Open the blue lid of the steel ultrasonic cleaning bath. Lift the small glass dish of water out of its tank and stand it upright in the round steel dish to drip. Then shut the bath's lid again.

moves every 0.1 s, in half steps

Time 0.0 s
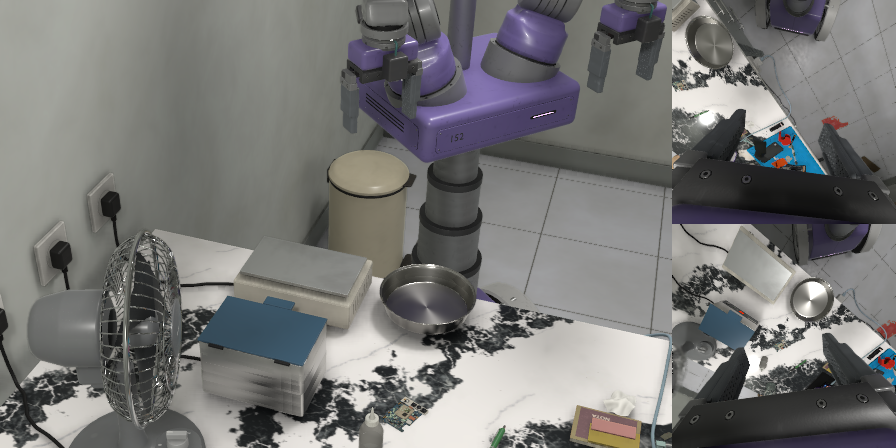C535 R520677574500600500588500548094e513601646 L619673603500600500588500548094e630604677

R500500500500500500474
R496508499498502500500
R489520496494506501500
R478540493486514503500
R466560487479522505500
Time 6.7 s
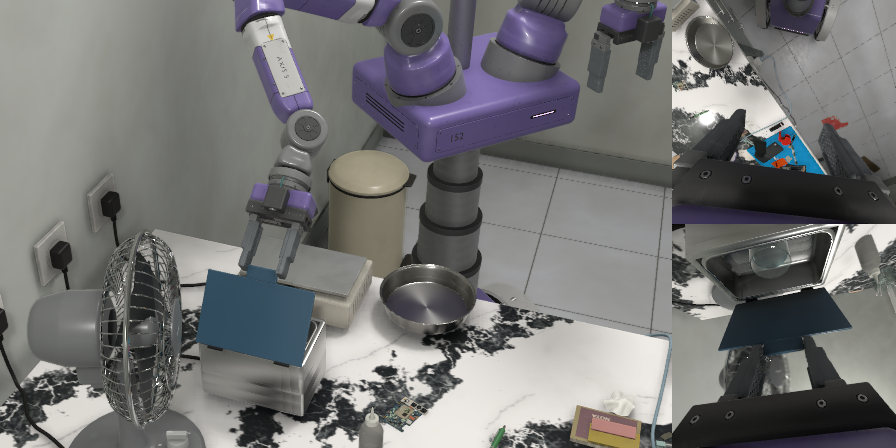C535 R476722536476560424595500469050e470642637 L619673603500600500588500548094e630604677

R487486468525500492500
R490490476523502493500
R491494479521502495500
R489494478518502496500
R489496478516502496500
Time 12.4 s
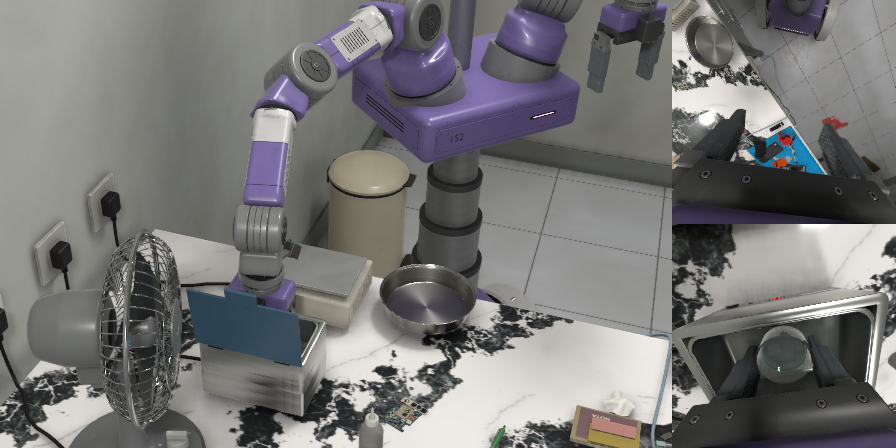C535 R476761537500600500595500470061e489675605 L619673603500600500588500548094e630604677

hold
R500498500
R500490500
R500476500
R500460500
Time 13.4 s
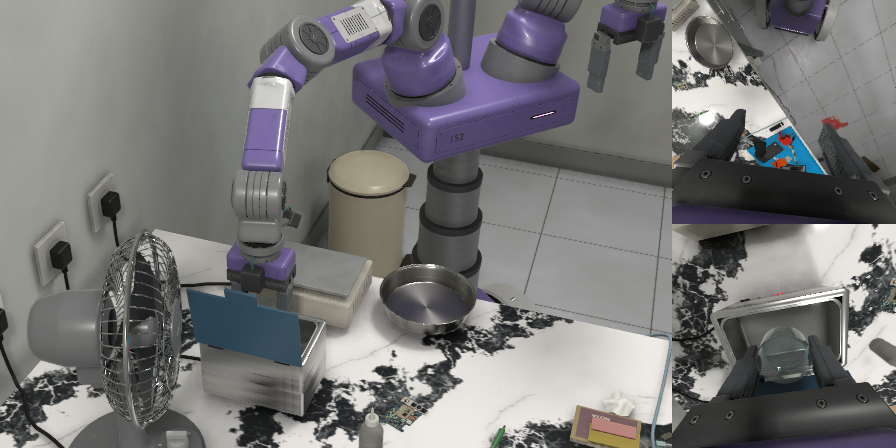C535 R476745537500600500595500470061e487663607 L619673603500600500588500548094e630604677

hold
R500496500
hold
hold
R510500506e490496510
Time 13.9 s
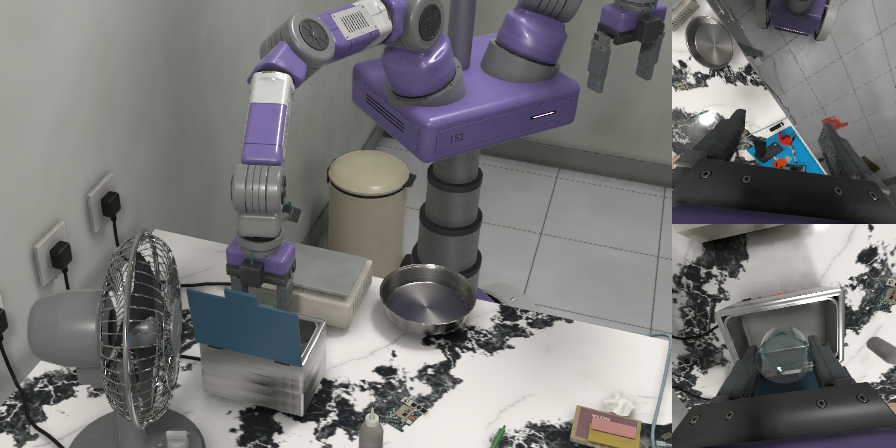C535 R476743537500600500595500470061e487662607 L619673603500600500588500548094e630604677

R522500516e487482513
R537498527e488462519
R553496535e489454523
R568496548
R582494555
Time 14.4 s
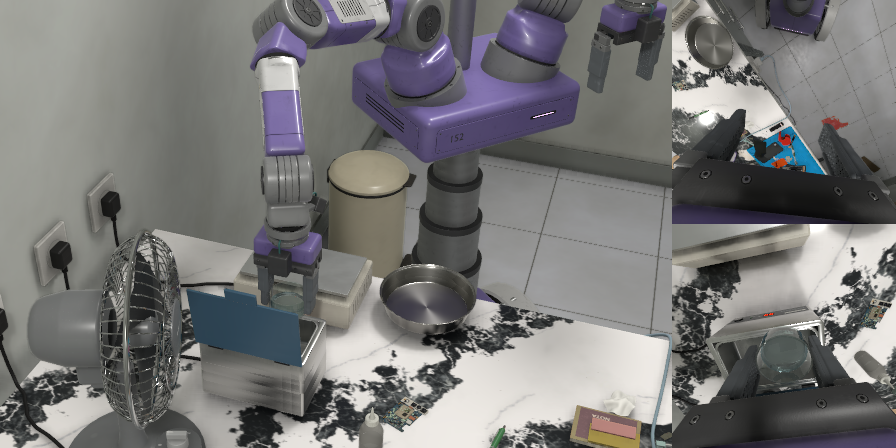C535 R486743543500600500595500470061e484652613 L619673603500600500588500548094e630604677

R587494560
R590498562
R588504562e514460509
R589508560e515470505
R589512560
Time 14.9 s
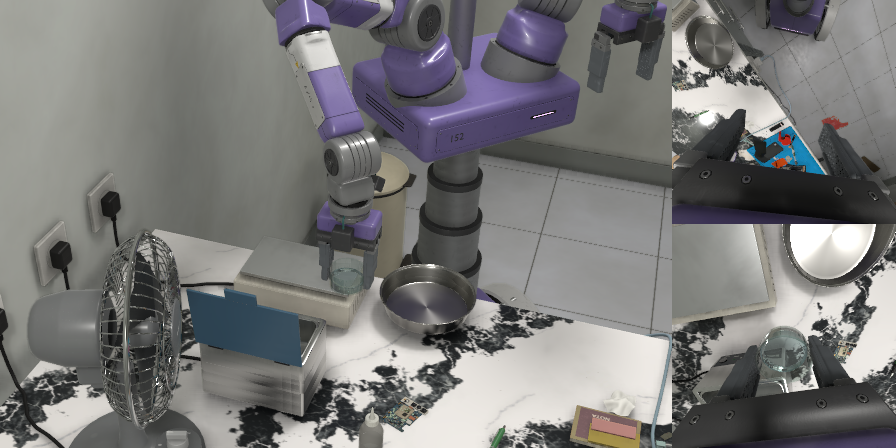C535 R510743560499600500595500470061e488639616 L619673603500600500588500548094e630604677

R587514560
R587518560
R585522559e531494481
R580534556e531510473
R575544551e533520466
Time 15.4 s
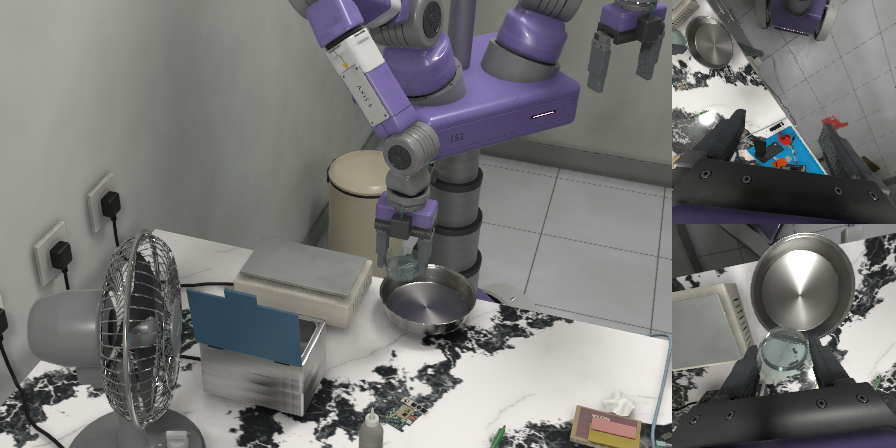C535 R533748576500600500595500470061e497636611 L619673603500600500588500548094e630604677

R558550540
R541550528
R524542515
R512530508
R505514503
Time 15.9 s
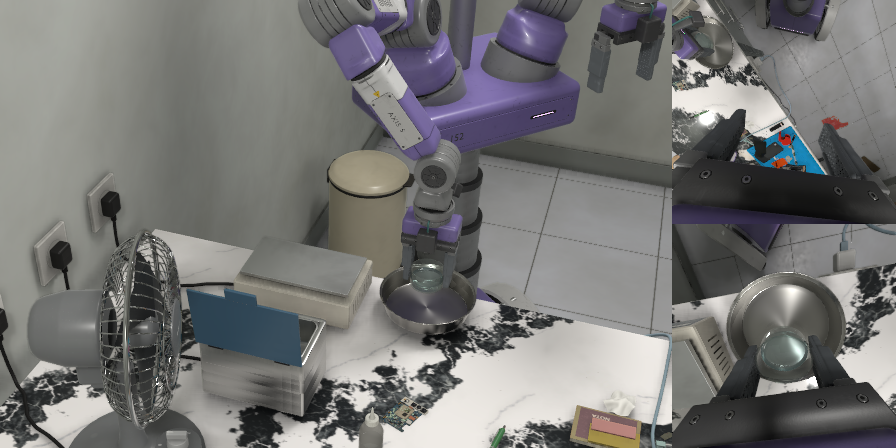C535 R545761584500600500595500470061e503644604 L619673603500600500588500548094e630604677

R500504500
hold
hold
hold
hold
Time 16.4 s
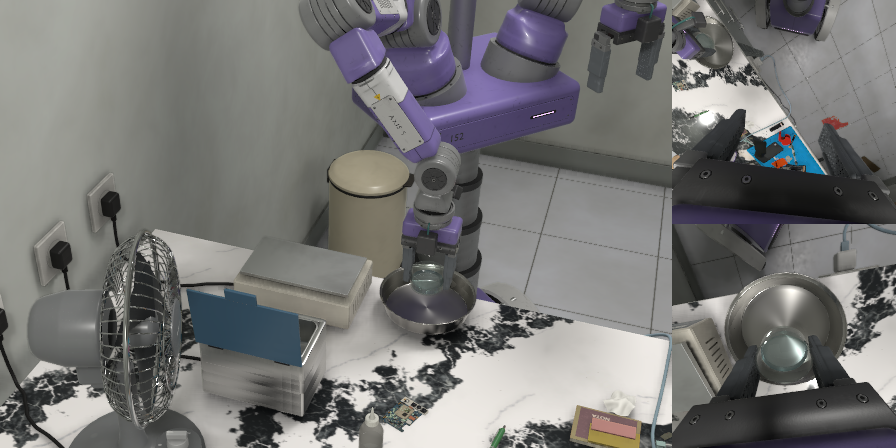C535 R545762584500600500595500470061e503644603 L619673603500600500588500548094e630604677

R502514502
R504530501
R504544501
R502548500
R500538500e498534490
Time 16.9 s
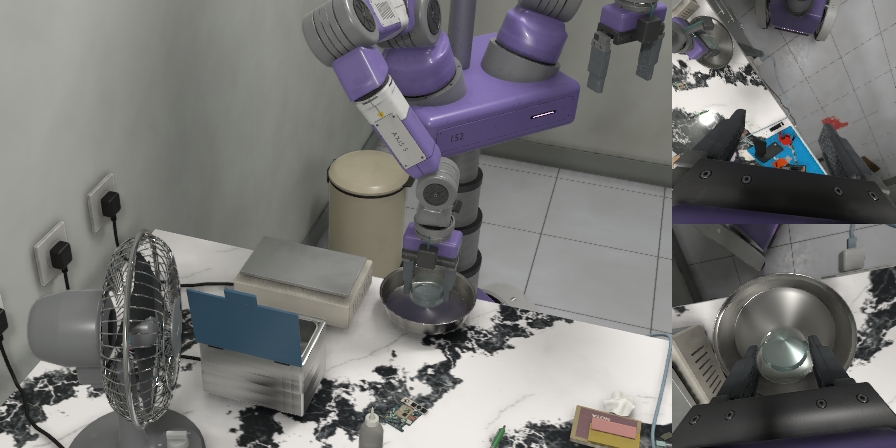C535 R546770584500600500595500470061e505651600 L619673603500600500588500548094e630604677

R500524500
R500512500
hold
hold
hold
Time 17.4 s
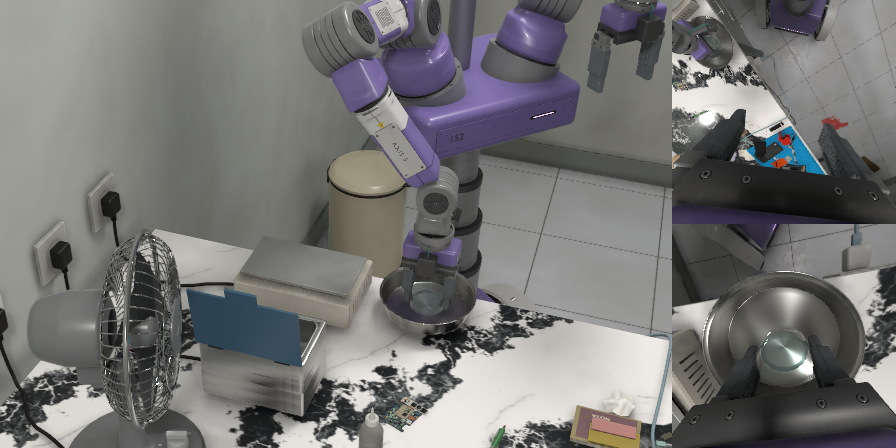C535 R546773584500600500595500470061e505654599 L619673603500600500588500548094e630604677

hold
R498500500500502500517
hold
R500500500
hold
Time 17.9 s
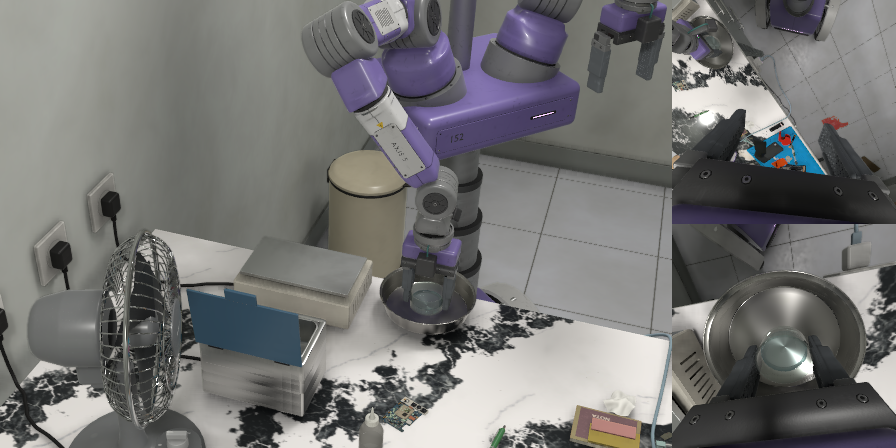C535 R546773584500600500595500469064e505654599 L619673603500600500588500548094e630604677

hold
hold
R500498500
R500486500
R500468500
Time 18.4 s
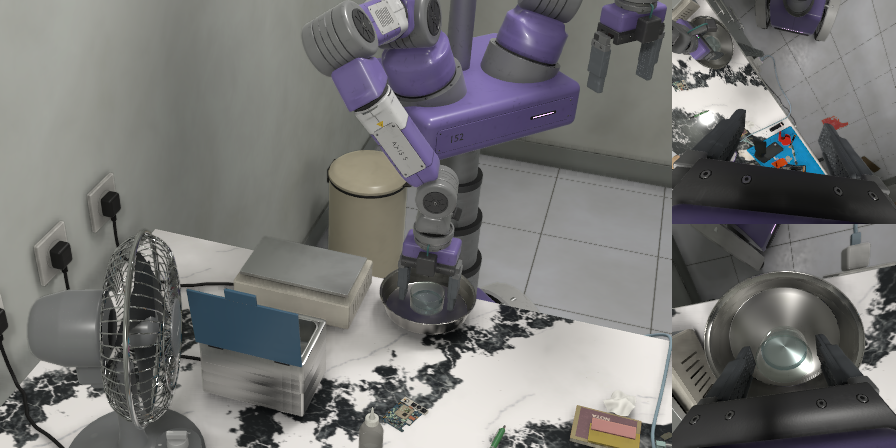C535 R546772584500600500595500469078e504653600 L619673603500600500588500548094e630604677

R500442500498500500500
R498420498
R488406491494498501500
R475402479490500502492e485420551
R455412465489500505500e479434552
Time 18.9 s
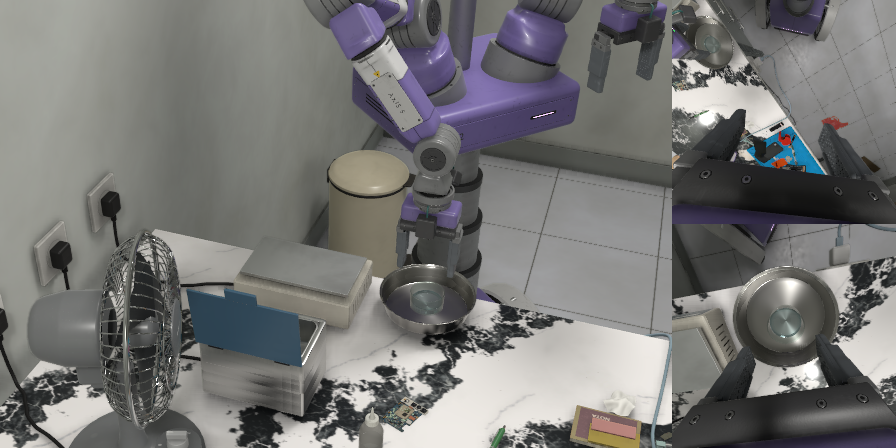C535 R543751582499600495595500469078e502635609 L619673603500600500588500548094e630604677

R440428452489500505500
R428446443490500502500
R420456438490500502500
R417460435489500505500
R418462435489500505500e477496524
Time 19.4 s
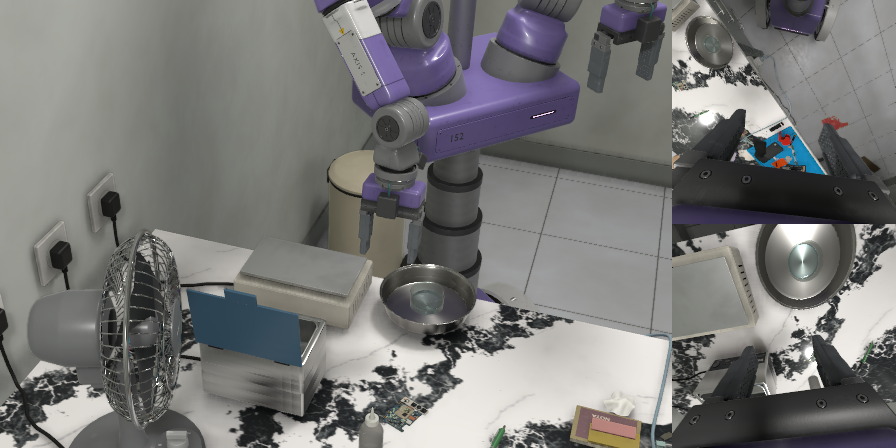C535 R524735567496599485595500470070e497625620 L619673603500600500588500548094e630604677

R418462435491500504500e474502520
R416462437491500504500e477504516
R416462437489500505500e478506511
R418462437488500503500
R418462437490500502500
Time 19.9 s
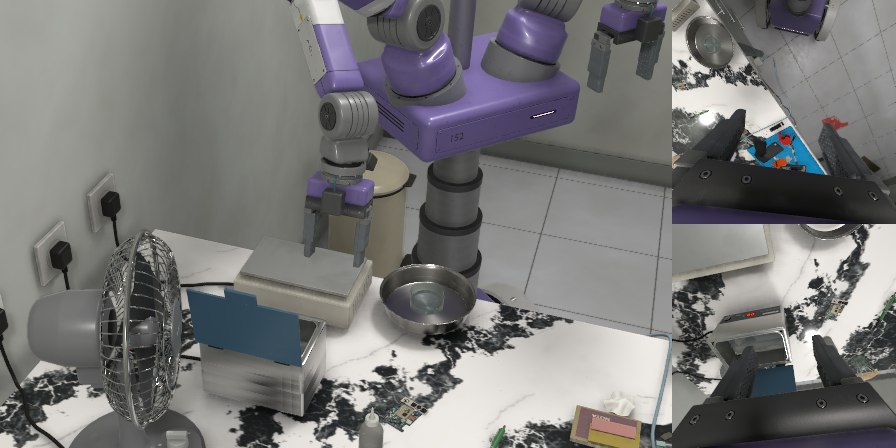C535 R504726551493597477595500469070e490627624 L619673603500600500588500548094e630604677

R418462437491500504500
R419462434489500505500
R419462434489500505500
R421470432489500505500e482544484
R426480429490500502500
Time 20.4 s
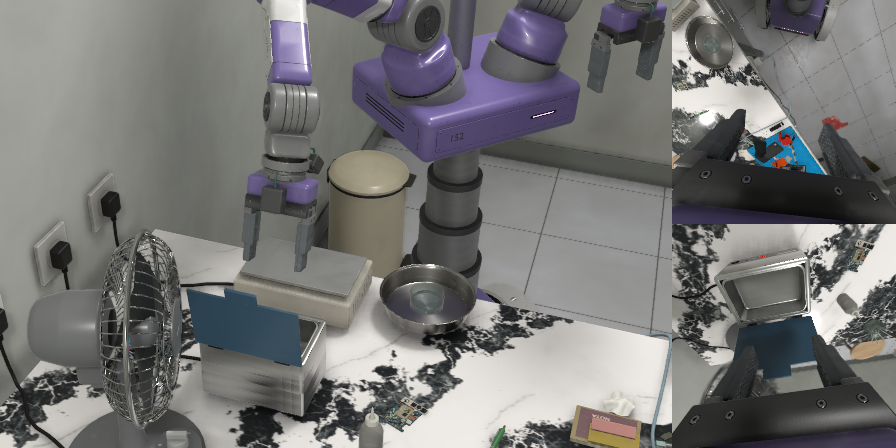C535 R480715531489594467595500470070e486635621 L619673603500600500588500548094e630604677

R442504433494500501500
R464520440
R482526457
R491518471
R495510485
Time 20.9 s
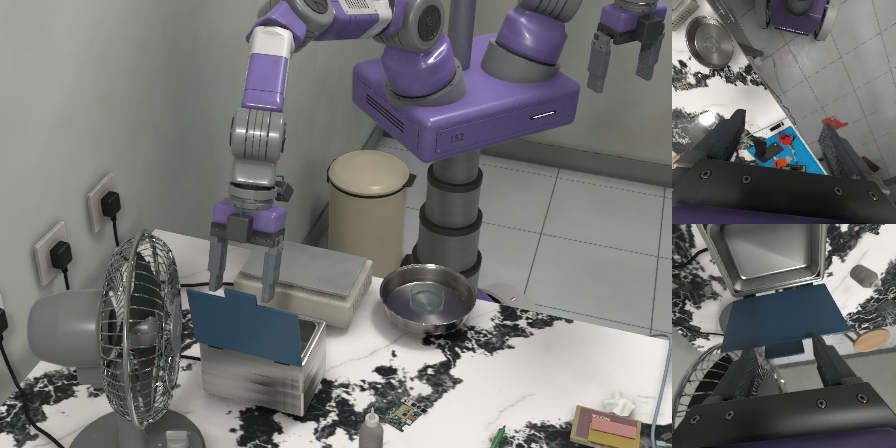C535 R470719518489593465595500470070e487650611 L619673603500600500588500548094e630604677

hold
hold
hold
R500498500498500500476
hold
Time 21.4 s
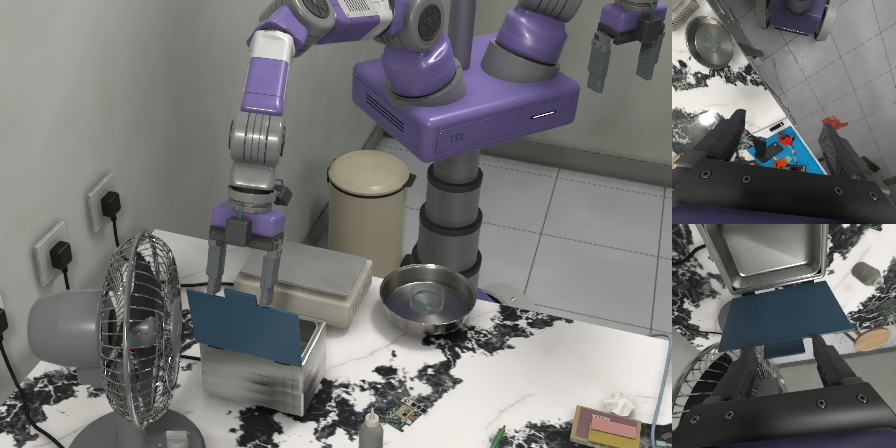C535 R470719517489593464595500470070e487651611 L619673603500600500588500548094e630604677

hold
hold
hold
hold
hold
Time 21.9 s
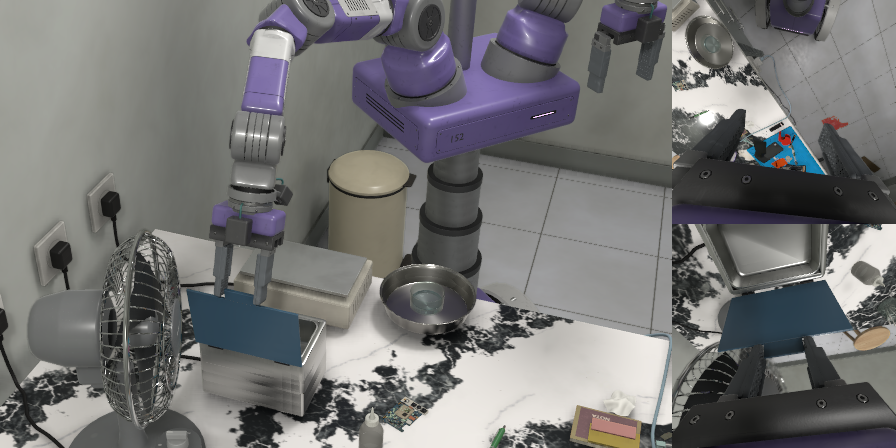C535 R470719517489593464595500470050e487650611 L619673603500600500588500548094e630604677

R501500504498502500500
R502500510493502504500
R504498516487502505500
R505498523481502506500
R507498529476502510500
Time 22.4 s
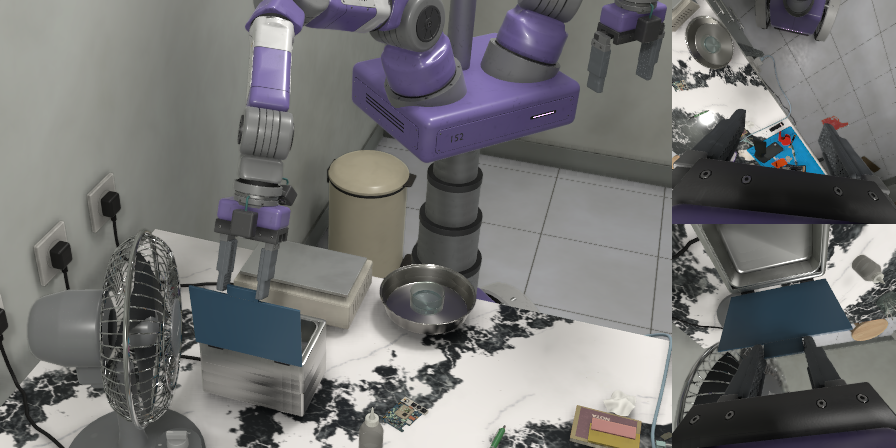C535 R471718520485588454595500469050e484642617 L619673603500600500588500548094e630604677

R508500533474500510500
R507502531479500509500
R506504527487500505500e519462512
R504504526489502505500e512474509
R507508529491500504500e507480513
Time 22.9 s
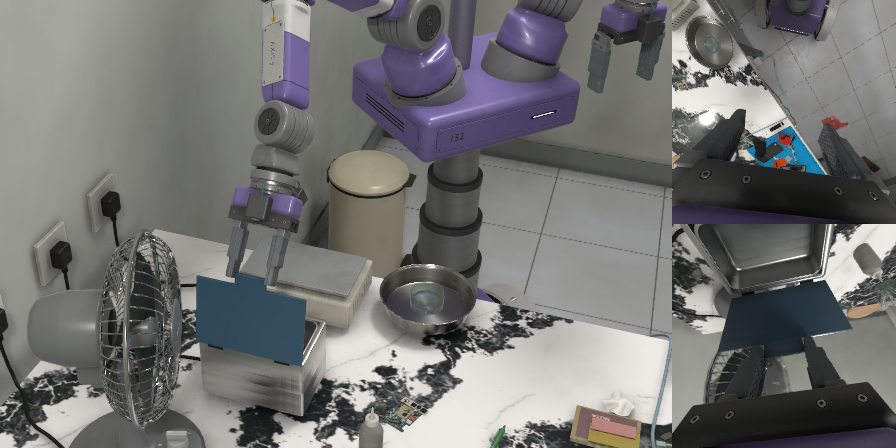C535 R473719527480576438595500469050e489629623 L619673603500600500588500548094e630604677

R515520550e483490526
R523536575500500500500e464500539
R524554579
R520566569
R517576558
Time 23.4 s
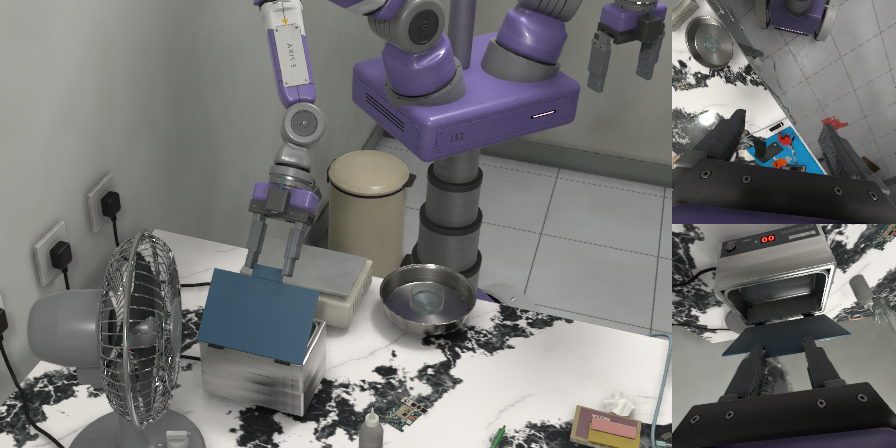C535 R479729545479574436595500469050e480630632 L619673604500600500588500548094e630604677

R515582546500500500500
R509580533
R506570519
R502554510
R501540504
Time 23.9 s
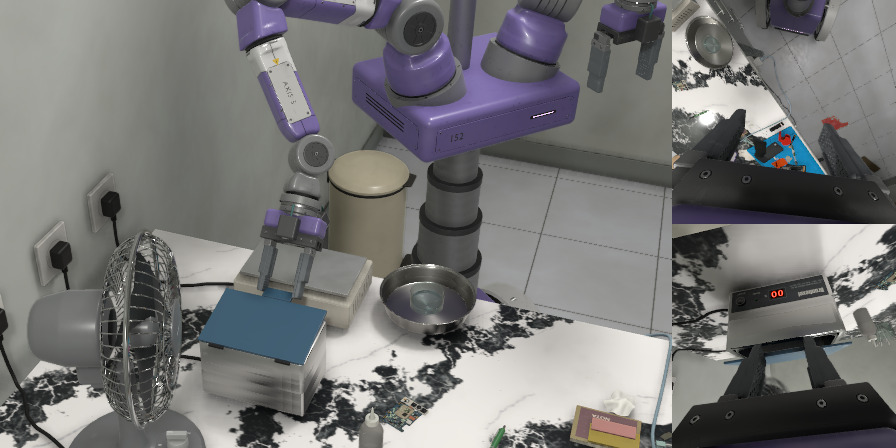C535 R482747553480574436595500470050e470647633 L619673603500600500588500548094e630604677

R500530500
R500522500
R500512498
R500510500
hold
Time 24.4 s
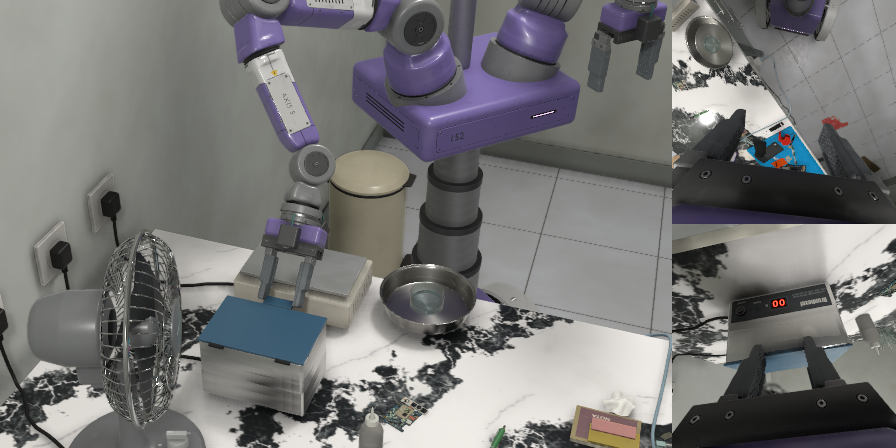C535 R482751554479574436595500469050e468651633 L619673604500600500588500548094e630604677

hold
R500510500502500500530
hold
hold
hold
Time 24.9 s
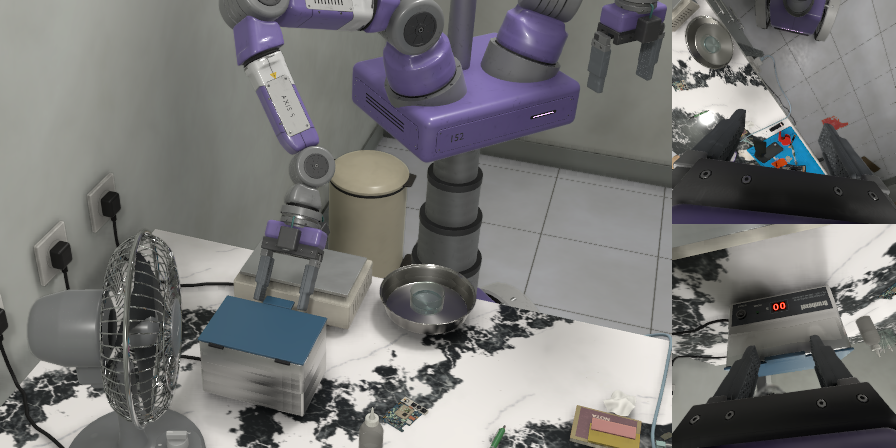C535 R482752554480574436595500469065e468652632 L619673603500600500588500548094e630604677

hold
R500498500
R500498500
R501490504504500499500
R503478514507500496500
